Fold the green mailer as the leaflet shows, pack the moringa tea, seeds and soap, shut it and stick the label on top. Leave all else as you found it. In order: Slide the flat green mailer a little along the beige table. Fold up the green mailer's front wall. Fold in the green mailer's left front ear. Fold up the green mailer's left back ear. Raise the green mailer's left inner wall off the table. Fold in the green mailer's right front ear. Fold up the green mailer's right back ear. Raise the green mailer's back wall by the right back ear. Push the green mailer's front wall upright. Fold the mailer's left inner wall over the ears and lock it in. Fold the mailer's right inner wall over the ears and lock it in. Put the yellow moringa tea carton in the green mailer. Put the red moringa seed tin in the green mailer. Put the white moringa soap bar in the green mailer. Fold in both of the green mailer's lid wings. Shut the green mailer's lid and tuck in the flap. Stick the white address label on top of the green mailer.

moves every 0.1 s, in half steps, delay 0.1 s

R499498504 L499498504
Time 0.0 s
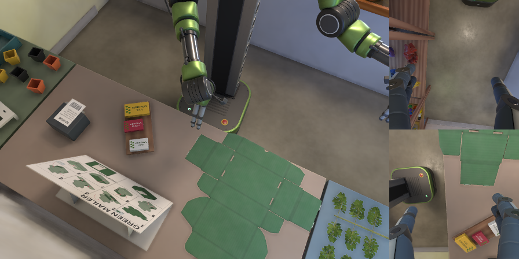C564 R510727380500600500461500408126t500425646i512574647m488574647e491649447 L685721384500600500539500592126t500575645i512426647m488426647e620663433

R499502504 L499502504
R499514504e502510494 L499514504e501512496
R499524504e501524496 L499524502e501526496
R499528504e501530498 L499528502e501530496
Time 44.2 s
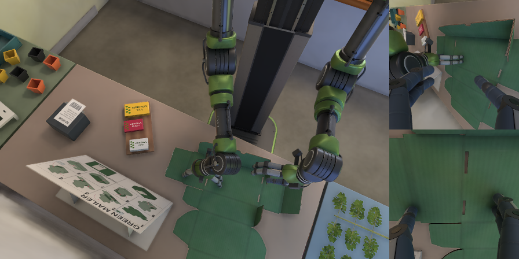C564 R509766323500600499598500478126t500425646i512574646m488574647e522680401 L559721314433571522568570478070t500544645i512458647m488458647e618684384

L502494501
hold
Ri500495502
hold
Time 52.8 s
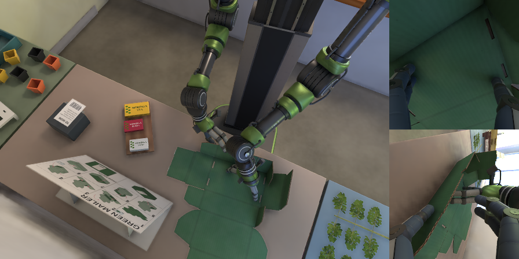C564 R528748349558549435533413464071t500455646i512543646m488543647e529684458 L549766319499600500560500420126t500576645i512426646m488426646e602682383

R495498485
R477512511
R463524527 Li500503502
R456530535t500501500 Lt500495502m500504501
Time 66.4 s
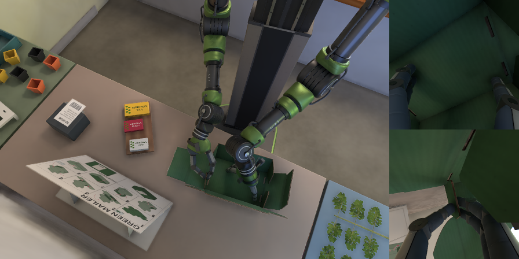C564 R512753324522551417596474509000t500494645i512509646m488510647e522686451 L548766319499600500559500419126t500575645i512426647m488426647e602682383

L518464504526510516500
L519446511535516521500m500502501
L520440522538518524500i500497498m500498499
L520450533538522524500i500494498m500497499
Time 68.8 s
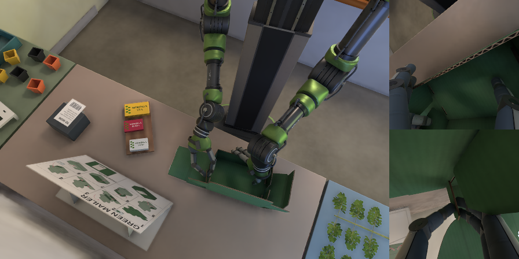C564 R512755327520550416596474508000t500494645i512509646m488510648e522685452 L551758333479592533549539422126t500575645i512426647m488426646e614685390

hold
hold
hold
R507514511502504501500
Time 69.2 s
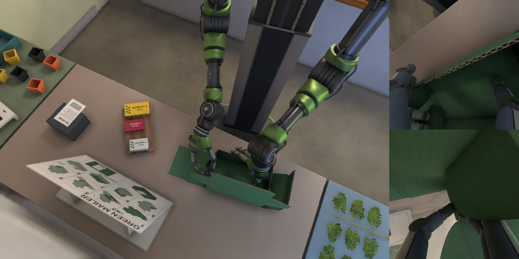C564 R513756328521551416596474508000t500494645i512509646m488511648e522685453 L551758333478592533550539423126t500575645i512426647m488426646e614685390

R513516517502506501500 L501504503502500501500
R513516517 L507504505502512501500t500500501
L514504509504526501500
L519504511504536501500
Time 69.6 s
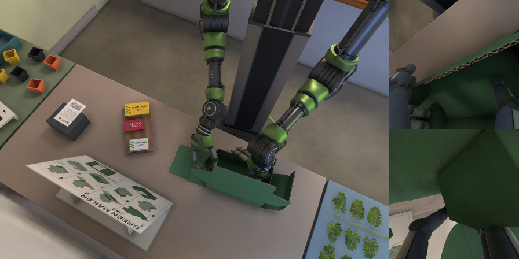C564 R514757329519551416596474505000t500495645i512509646m488510648e521685454 L552758334480592533548539421126t500576645i512426647m488426647e614685390

L520504509504538501500
R501510504 L514504507504528501500t500499500
hold
Lt500498500
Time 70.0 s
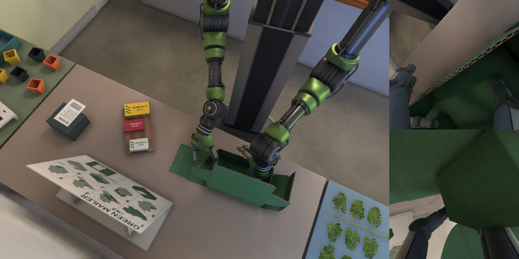C564 R514757330518551416596473505000t500495645i512509646m488510648e521685455 L555758335486592537532539414126t500576645i512426647m488426647e615685391

hold
hold
L499482504t500494501i500504500m500504500
Rt500508497m500485493 L496462501502498501500t500486501i500512500m500512500
L491444482497486497500t500488500m500511500
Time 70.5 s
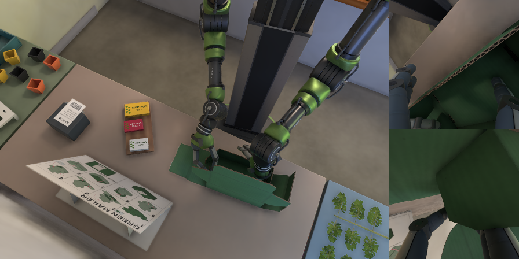C564 R514757330519551416596473505000t500495645i512509646m488511648e521685455 L555758335487592537531540414126t500574645i512428647m488427647e615685391

L491440465494472494500t500490499i500510499m500511499
L494436458490462492500t500490499i500510499m500511499
L496432463488458492500t500489500i500511500m500511500
L504430478486456491500t500488500i500512500m500512500
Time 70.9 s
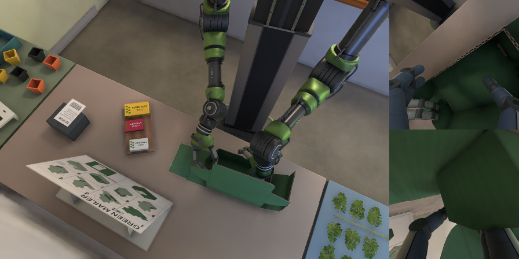C564 R514757330519551416596473505000t500495645i512509646m488510648e521685455 L554748331485593533543536417099t500559645i512443647m488443646e614685390

L509432493487456489500t500488500i500512500m500513500
L520436497487456489500t500488500i500512500m500512500
L532440494488456492500t500488500i500512500m500512500
L548446483494460498500t500488500i500512500m500512500
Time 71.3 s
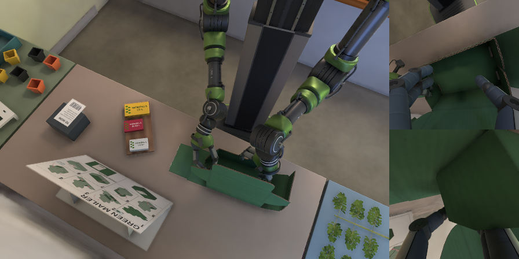C564 R514757330519551416596473505000t500495645i512509646m488510648e521685455 L555737328483596521564527428070t500544645i512457647m488458646e613685390

L562450473501464504500t500498500i500502500m500502500
L575450467509470516500t500494499i500505499m500505499
L583450463516476527500t500499500i500501500m500501500
L590456460518478534500t500495500i500504500m500504500
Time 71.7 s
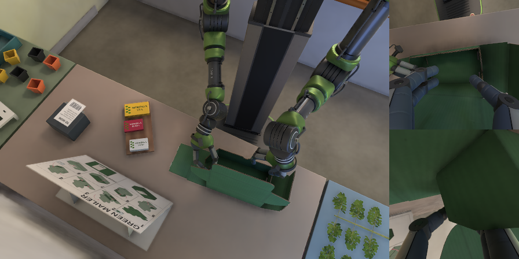C564 R514757330519551416596473505000t500495645i512509646m488510648e521685455 L564728324477596516578528444053t500535645i512465647m488466646e616685390

L593466458519480536500t500498500
L596480457521480537500t500496500i500503500
L596492455521482537500t500500501i500501500
L597500453521480537500t500501500
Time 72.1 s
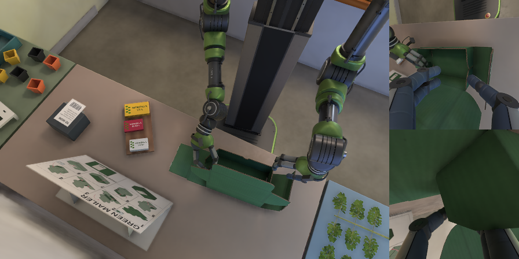C564 R514757330519551416596473505000t500495645i512509646m488510648e521685455 L578722317456587522576549458045t500531645i512469647m488469646e621686389

L596508455519482536500
L585530462515486529500
L572552470511492523500
L559570478507498517500
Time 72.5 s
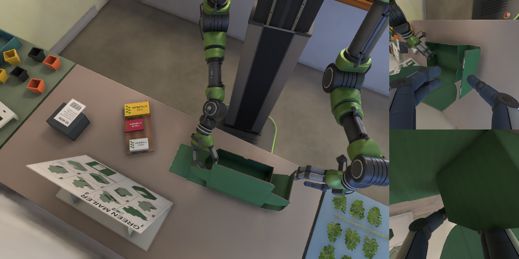C564 R514757330519552416596473505000t500495645i512509646m488510648e521685455 L593723309437573526567568472045t500532645i512469647m488470646e624685384

L551580482505500515500
L531588490505500515500
L511594498505500515500
L494598506505500515500
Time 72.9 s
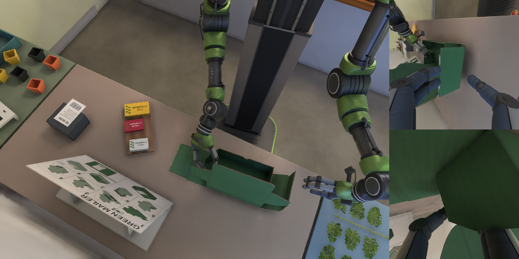C564 R514757330518552416596474505000t500495645i512509646m488510648e521685455 L602735306429565529560576476045t500532645i512469647m488470646e627684380

L480594510504498512500
L462566516
L445530523
L433492527498500495500
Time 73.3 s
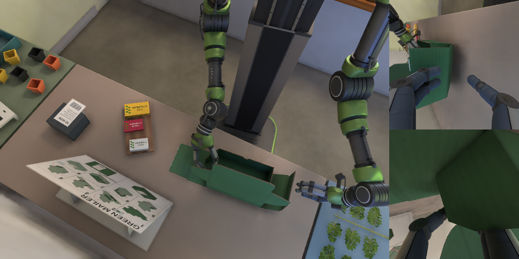C564 R514757330518552416596474505000t500495645i512509646m488510648e521685455 L600750307424558531554582479045t500532645i512469647m488470646e627683377

L425470531494500487500
L423466532491500482500
L420474534492500480500
L420486534492500480500
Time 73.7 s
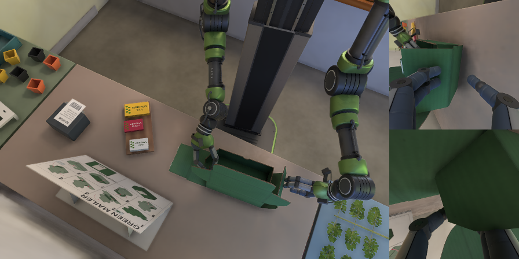C564 R514757330518552416596474505000t500495645i512509646m488510648e521685455 L588748311428563529558578477045t500532645i512469646m488470646e625685384

L424494530493500478500
L438502527488500473500
L453506519485500465500
L468508512483500458500
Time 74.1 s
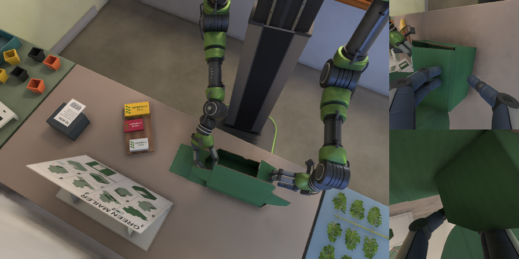C564 R514757330518552416596474505000t500495645i512509646m488510648e521685455 L576747316437573526568568473045t500532645i512469646m488470646e622686389

Ri500491496m500484493 L478506509482500455500m500499501
L485504507481500453500
L485504505481500453500
L487504506481500453500
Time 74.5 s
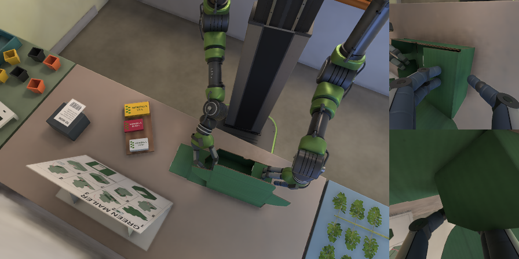C564 R514757330518552416596474505000t500495645i512509646m488510648e521685455 L572748318457589517582546467046t500532645i512469646m488469647e620686391

L488506504482500454500
L488508504482500454500
L490508505482500455500
L492506504486500468500
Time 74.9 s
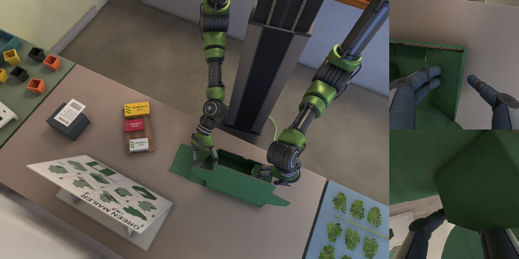C564 R514757330518552416596474505000t500495645i512509646m488510648e521685455 L571749318482598507591519464046t500532645i512469646m488469647e616685389

hold
hold
hold
hold
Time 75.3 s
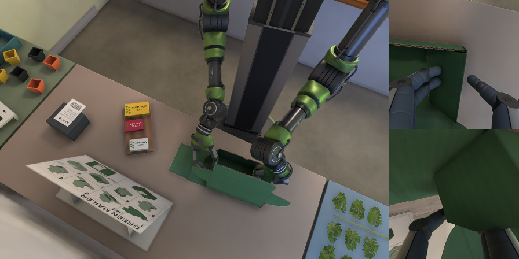C564 R514757330518551416596474505000t500495645i512509646m488510648e521685455 L570750319496600501593504463046t500532645i512469646m488469647e613685388

L494522504492500493500t500496500
L487542508484500486500t500495500
L488548509482500490500t500495500
L496540505486500497500t500495500
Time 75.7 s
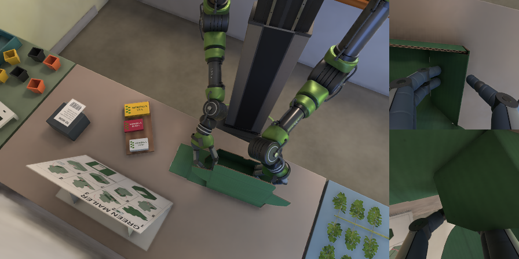C564 R514757330518551416596474505000t500495645i512509646m488510648e521685455 L569753319500600498593499463043t500529645i512469646m488469647e612685388

L501530503490500505500t500494499i500505500m500506499
L506526502493500508500i500505499
L506522500494500511500t500492498i500507499m500507499
L509520499497502516500t500491498i500506499m500505499
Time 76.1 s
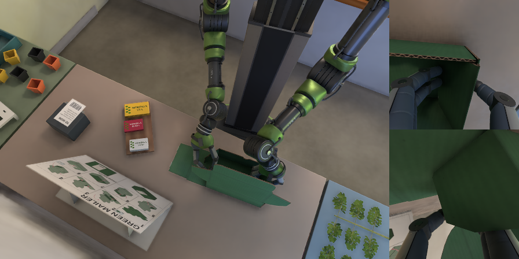C564 R514757330518551416596474505000t500495645i512509646m488510648e521685455 L569759319500600491593497464037t500526645i512472646m488473646e613685390

L509518499496502518500t500491497i500505499m500505499
L509516499498502518500t500491498i500506499m500505499
L509514499497502516500t500492498i500506499m500506499
L507510498499502515500t500492498i500507499m500506499
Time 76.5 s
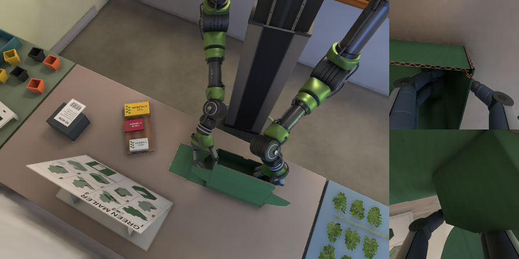C564 R514757330518551416596474505000t500495645i512509646m488510648e521685455 L570761319491599488593504463027t500520644i512476645m488477646e617686393

L507508498499502515500t500492498i500507499m500507499
L506506500499502515500t500492498i500507499m500507499
L506506500499502515500t500491498i500508499m500508498
Rm500483492 L506506500498502512500t500491497i500509498m500508497
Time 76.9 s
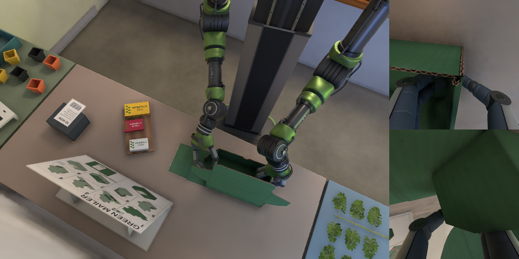C564 R514757330518551416596474505000t500495645i512509646m488510648e521685455 L571762318483598488592512462019t500516643i512480645m488481646e620686395

L504504499499502508500t500491497i500510497m500509497
Lt500491497i500510497m500509497
L500502500t500491497i500509497m500509497
Lt500491497i500509497m500509497
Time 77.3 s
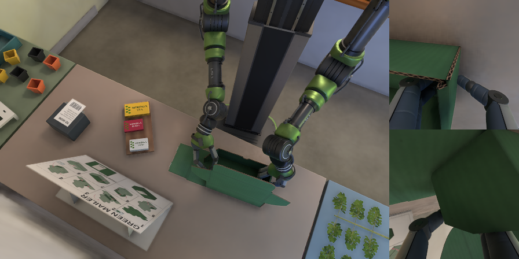C564 R514757330518551416596474505000t500495645i512509646m488510648e521685455 L572763318477597487591516461010t500511641i512484645m488485645e622687397

Lt500491497i500509497m500509497
Lt500491498i500510497m500510497
R501508503500500500500 Lt500490497m500510497
Lt500489496i500511496m500511496
Lt500487495i500513495m500513495
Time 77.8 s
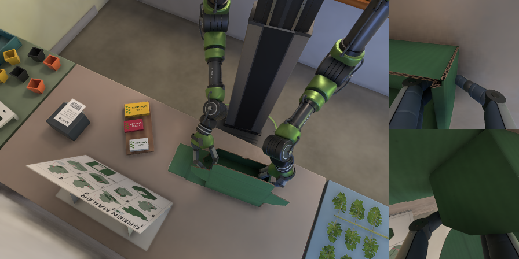C564 R514757330518551416596474505000t500495645i512510646m488510647e521685455 L572763318477597487590516461004t500508642i512487645m488488645e622687397

Li500514494m500514494
R501506503t500504499i500495498m500491497 Lt500486494i500515494
R501504503t500499500i500499500m500499500 Lt500485493i500515493m500515493
R501502503t500498500i500501500m500501500
Rt500497500i500502500m500502500 Lt500484492i500516492m500516492
R504492501t500497500i500504499m500504499
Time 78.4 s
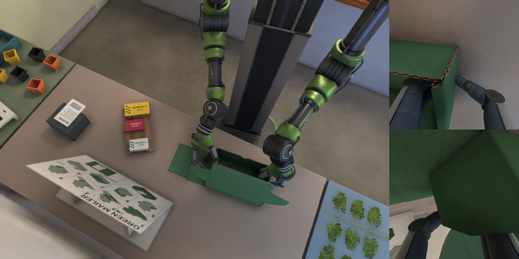C564 R514757330518551416596474505001t500493645i512511647m488511648e521685455 L572763318477597487590516461003t500508642i512488645m488488645e622687397

R510474501t500490500i500508500m500507499 Lt500483492i500518492m500518492
R518454502t500482500i500518500m500514499
R524436504t500482500i500516500m500514499 Lt500482491i500519491m500519491
R531432496504500495500i500509500
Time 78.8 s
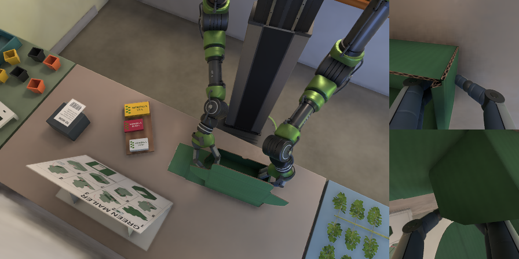C564 R515754330518551416596474505019t500483646i512520647m488519647e520685456 L572763318477597487590516461003t500508642i512488645m488488645e622687397

R538436477515502482500i500502500 L501500503499498502500t500481490i500521490m500521490
R544442460524502473500
R549446451531500466500 L500500500500496500500t500480489i500522489m500522489
R556456450534500463500
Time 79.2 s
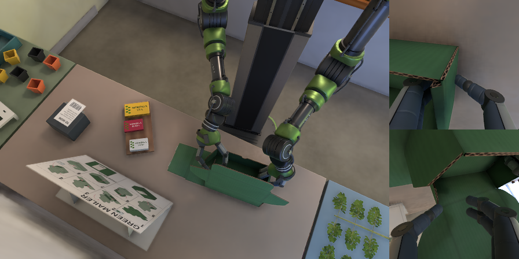C564 R521743327521555419594467501040t500471645i512528646m488528646e519685456 L572763318477596487591517461003t500508642i512488645m488488645e622687397

R563472452534498463500
R571490455534498463500m500499500 L499500502500498500500
R577506461536500464500 L499500504500496500500
R583516463536500464500
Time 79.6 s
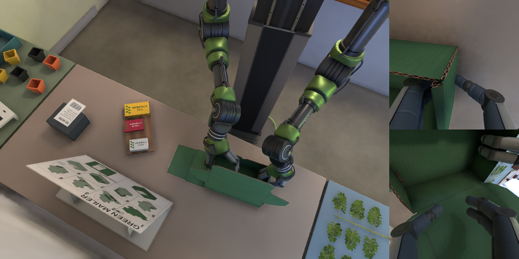C564 R531738319533564431585448493040t500471645i512528646m488528646e520687443 L572763318477597487591516462003t500508642i512488645m488488645e621686397

R587522465536500464500 L499500502500496500500
R586524467536500464500
R586522467536500464500 L499500502499496502500
R583528470535500466500
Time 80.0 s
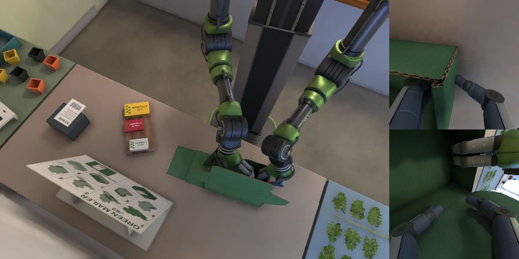C564 R545742313547568444573434481040t500471645i512528646m488528646e522686427 L572763318478597486592516464003t500508642i512488645m488488645e621686397

R581536473535500466500 L499500502500496500500
R564542480529500472500
R537540490519500481500 L499500502500498500500
R515530499 Li500522488
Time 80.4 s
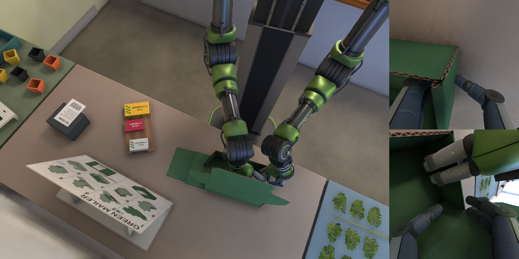C564 R559748309560568457559427467040t500471645i512528646m488528646e524683411 L571763318478597486593516466003t500508642i512488645m488488645e621686397

hold
R499506502
hold
hold
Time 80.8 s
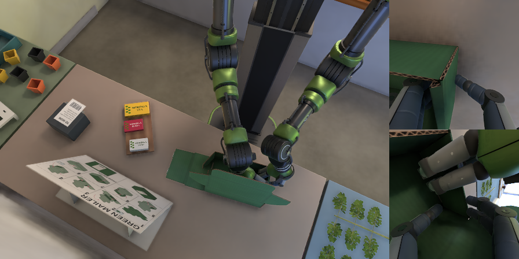C564 R561751308563567460556425464041t500471645i512529647m488529646e525682408 L571763318478596486593516466003t500508642i512488645m488488645e621686397

hold
R497510501i500498500 L504502499t500490495i500512494m500512495
R497516503 L507504498t500501500i500501500m500501500
R494522504m500497501 L509504499t500502500i500499500m500499500
R494526506 L511504500t500503500i500498500m500498500
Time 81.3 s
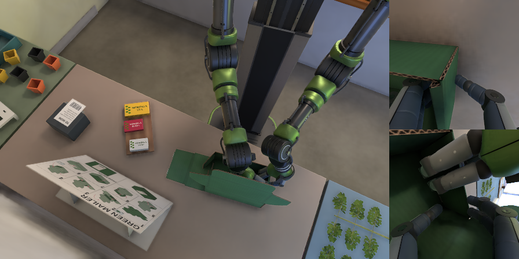C564 R561752308563566460556425464043t500471645i512531647m488531646e525682408 L572763318478596486593517467004t500508642i512487645m488487645e621686397

R494528506i500493499m500493500 L511504500t500503500i500497499m500497499
R494530506i500489498m500490499 L510504497t500510501i500492500m500492500
R495530507i500486498m500486499 L510502497t500520503i500480501m500481501
R495530507i500483498m500483498 L508502496t500520503i500481501m500481501
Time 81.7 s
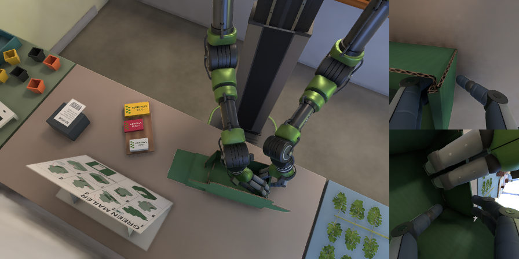C564 R560754308564565459555424465050t500471645i512538648m488538648e524682408 L573764318478596486593517467014t500514642i512482645m488482645e621686397

Ri500480497m500481498 L508502496t500514502i500489501m500488501
R497526508i500478497m500478497 L508500496m500496500
Ri500475496m500476496 L503492499t500505500
Ri500473495m500474496 L496480501t500505500
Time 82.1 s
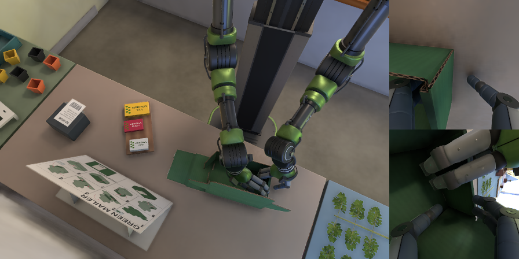C564 R559754308565564458554423466051t500471645i512539647m488539648e524682407 L575764317478596486593516466049t500532645i512466646m488466647e622686397

Ri500472495m500472495 L496450501t500503500
Ri500470494m500471494 L499422497t500501500
Ri500470494m500470494 L501402496t500499500
Ri500469493m500469493 L505400498
